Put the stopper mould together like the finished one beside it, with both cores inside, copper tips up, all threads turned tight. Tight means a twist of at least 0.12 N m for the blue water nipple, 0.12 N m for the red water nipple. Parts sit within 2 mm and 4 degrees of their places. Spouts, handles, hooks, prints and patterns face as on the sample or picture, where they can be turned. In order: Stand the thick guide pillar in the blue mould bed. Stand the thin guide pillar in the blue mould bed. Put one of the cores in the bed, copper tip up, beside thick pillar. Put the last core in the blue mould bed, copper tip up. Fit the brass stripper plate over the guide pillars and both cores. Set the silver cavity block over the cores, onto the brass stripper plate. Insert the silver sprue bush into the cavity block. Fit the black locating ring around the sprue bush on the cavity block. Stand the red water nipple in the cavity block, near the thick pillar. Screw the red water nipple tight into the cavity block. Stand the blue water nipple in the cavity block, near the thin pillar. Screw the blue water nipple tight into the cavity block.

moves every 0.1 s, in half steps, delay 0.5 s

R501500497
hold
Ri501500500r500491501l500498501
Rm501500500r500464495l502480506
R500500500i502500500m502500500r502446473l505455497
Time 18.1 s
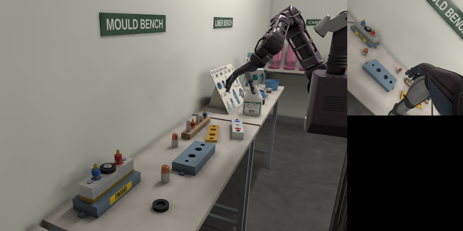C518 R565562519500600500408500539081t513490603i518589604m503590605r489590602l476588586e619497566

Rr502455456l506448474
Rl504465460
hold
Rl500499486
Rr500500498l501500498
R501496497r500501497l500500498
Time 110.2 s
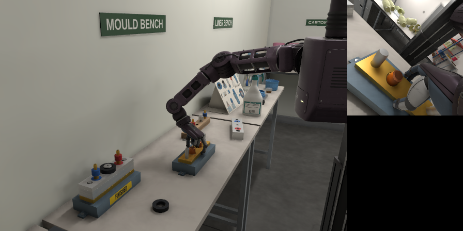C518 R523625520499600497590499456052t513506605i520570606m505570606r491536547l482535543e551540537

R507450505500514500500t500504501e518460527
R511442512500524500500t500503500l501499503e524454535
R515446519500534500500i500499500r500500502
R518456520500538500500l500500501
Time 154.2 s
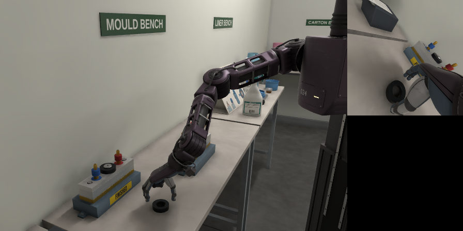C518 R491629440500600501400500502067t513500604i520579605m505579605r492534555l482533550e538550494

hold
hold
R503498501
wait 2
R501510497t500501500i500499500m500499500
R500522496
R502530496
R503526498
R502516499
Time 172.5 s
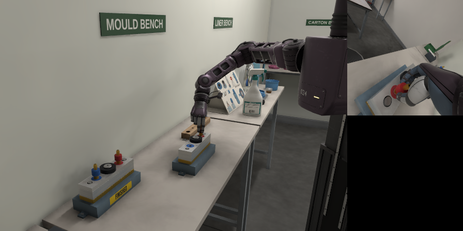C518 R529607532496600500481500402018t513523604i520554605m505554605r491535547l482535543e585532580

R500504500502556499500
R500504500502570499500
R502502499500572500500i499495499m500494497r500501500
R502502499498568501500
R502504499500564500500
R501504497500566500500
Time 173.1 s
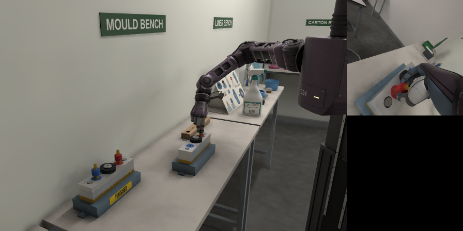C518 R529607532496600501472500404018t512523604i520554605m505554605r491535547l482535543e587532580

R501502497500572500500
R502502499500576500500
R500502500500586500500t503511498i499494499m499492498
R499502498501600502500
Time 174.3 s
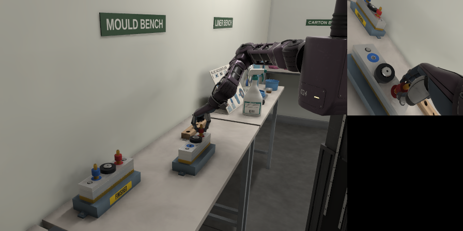C518 R529607532501600503403500525018t513524604i520554606m504554605r491536547l482535542e583535579

R502502499502498499500t499500500i500499500m500499500
R502502499502492499500t500498500i500502500m500502500
R502502499500482500500t500496500i500504500m500504500
R502502499500462500500t500494500i499508500m500507500r500500501l500500501
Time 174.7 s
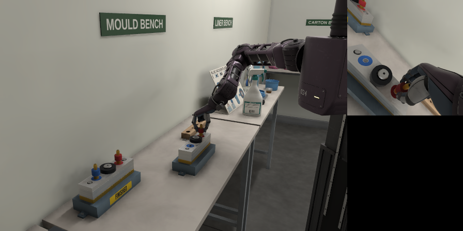C518 R529607532500600503407499538018t513523605i520554606m504554605r491536547l482535542e580535577

R501500497500440500500m501507500r500500503l500498504
R501498497499414498500t500497500i500504500m501504500r500499503l500499503
R502498499499398498500r500498505l501498505
R500498500498406501500i500499500r500499503l500500503
R499498498498424501500r500500503
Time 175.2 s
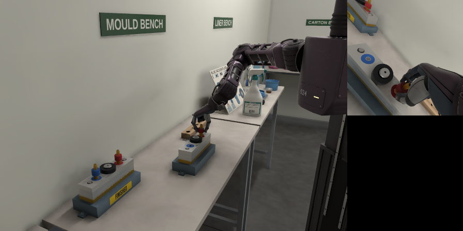C518 R530608532501600503404500530024t513520605i520557606m504557605r491536547l482535542e581535578

R499498498498434501500r500500502l500500501
R499498498500436500500l501500501
R499498498501436502500
R500500496500436500500r500500501l501500501
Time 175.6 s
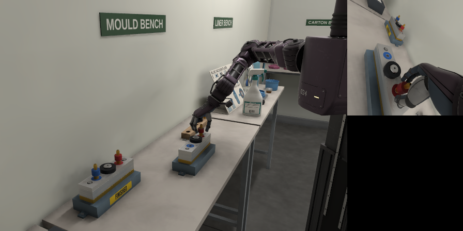C518 R530608532500600504404501471033t513517605i520562606m505562605r491535551l482533547e590531581

R500500496500436500500
R500500496500424500500
R501498497500406500500r500499501
R502498495498392501500
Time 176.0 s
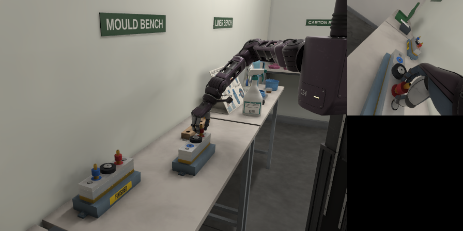C518 R530607532498600503426500432033t513516605i520562606m505562605r492534554l482533549e593530582

R502498495497386499500e428518470
R500500496500384500500
R498498497500382500500
R501500497500392500500e426512455
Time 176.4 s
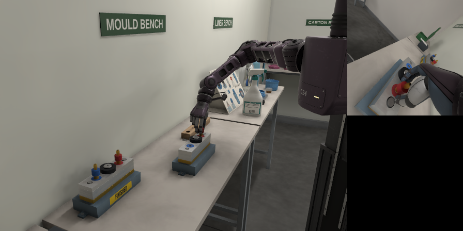C518 R530608532497600502466501406033t513516605i520562606m505562605r492534555l482533549e589531581

R503500498502408499500e434486457
R503500498503422501500e433460455
R501500497503422501500e431442447
R500498500500410500500
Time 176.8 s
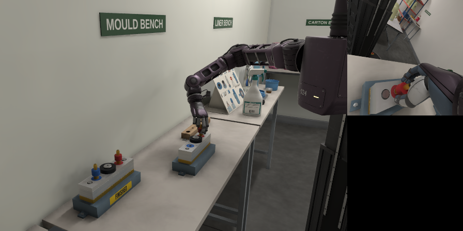C518 R529607532497600498541500409033t513516605i520562606m505562605r492534556l482533550e576535575

R501498502500400500500
R503498501502410499500e449454439
R503498501503434501500
R502498499500464500500
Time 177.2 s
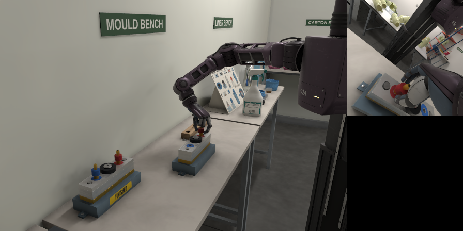C518 R530608531498600496587500450033t513516605i520562606m505562605r492534556l482533550e562533567

R503500498500488500500
hold
hold
hold
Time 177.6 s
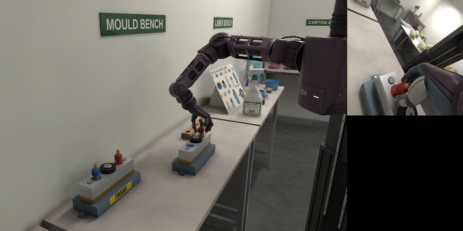C518 R529607532501600497600500509033t513516605i520562606m505562605r492534556l482533550e550523555

hold
hold
R503500498
hold
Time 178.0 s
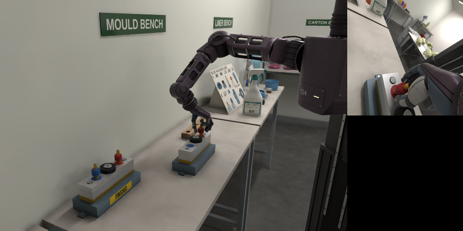C518 R530607532501600497598500519033t513516605i520562606m505562605r492534556l482533550e548521553

R503500498
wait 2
Rt499506500i500493500m500495500
R502498499500502500500
Rm500495500
R502498499500504500500t500502499i500498499m500499500
R503500498500510500500t501508498i500496499m500498499r500500499e499496498
R503500498500520500500t502515496i499493498m500495498r500500497l500500498
R503498498500538500500t502518494i499491497m500493497
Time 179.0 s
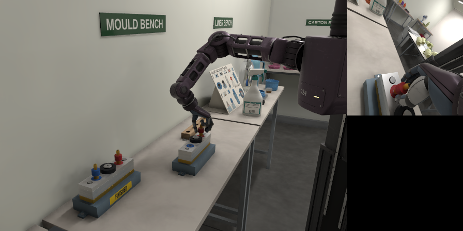C518 R530608532501600497598500519028t513519605i520559606m505560605r492534556l482533550e548521553

R503498498500560500500e527520535
R504498500500586500500t503520493i499488496m499494498r500500498l501500498
R504498500500604500500t503520494r500500498e557532564
R504498500500612500500m500495499r500500498l500500498e571532572
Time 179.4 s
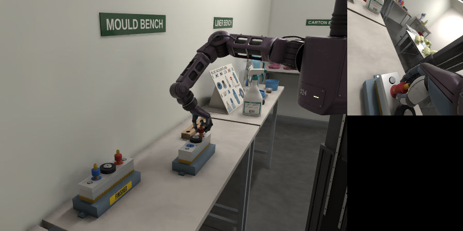C518 R530608532501600496599500514021t512521604i520555605m505556605r492534555l482533550e549521553

R504498500500616500500i498490497m500496499r500500498l500500498
R504498500500616500500t505518495m500497499r500500498
R503498498500616500500t506516496i498493498m500497499r500500498l500501498
R503498498500618500500t506513497i498494498m500498499r500501498
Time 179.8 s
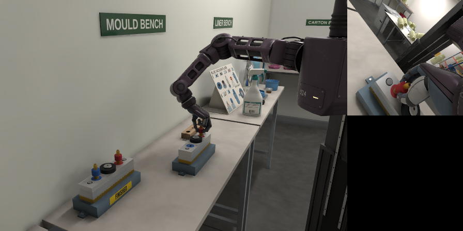C518 R529608532499600497595500469018t511523604i520554605m505552603r492533552l482533547e553524558

R505498497500616500500t506510498i498494499m500499500
R506498499500610500500t505509498i498495499m500500499l500501499
R506500499500600500500t505508498r500501499
R503500498501588502500t504507499i499495499m500499500
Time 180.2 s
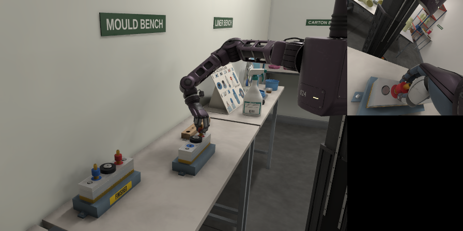C518 R529608532497600498546500411017t510523604i521553605m505553604r492533550l482533545e567528571

R502500496499576503500t503507498i499493498m500497499r500501500e539502512
R502500496498570501500t503513497i499490497m500495499r499501500
R503500498498566501500t503513496
R502500496500568500500m500495498r500501499
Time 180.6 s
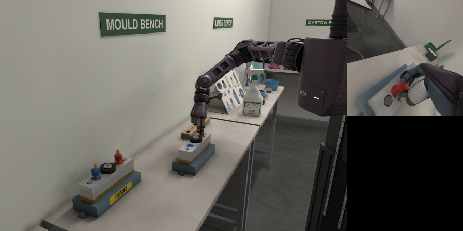C518 R529608532497600501472501404019t512523604i520555606m505555604r492534548l482535543e584530580

R502500496500570500500t503511497r500501499
R502500496501572502500t502510497i498491497
R502498496501584502500
R501498497501600502500t502511497i498490497
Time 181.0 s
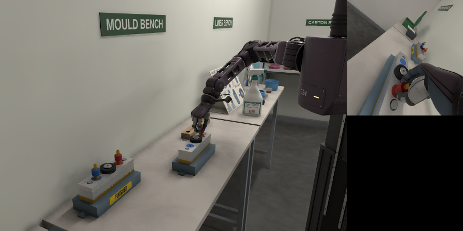C518 R530608532498600502429500430018t513524604i520555606m505555604r492535548l482535543e592531582

R501498497501598502500t502513496i499489496m500494498e433504476
R501498497501582502500t502515495i499487496m500493497
R502498499501552502500i498488496
hold
